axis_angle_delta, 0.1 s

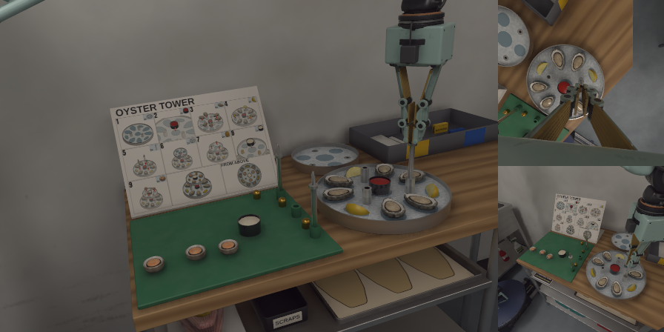R 1018 357 182, 0 0 -100, 50 -86 0, 6. Base. Camera 400 -396 505, 25 89 -38, 95 -31 -9

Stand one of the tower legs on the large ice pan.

position: 0.0 0.0 -0.5; rotation: 0.91 -0.41 0.08 0.1; gripper: 0.0
base: 0.0 0.0 0.0
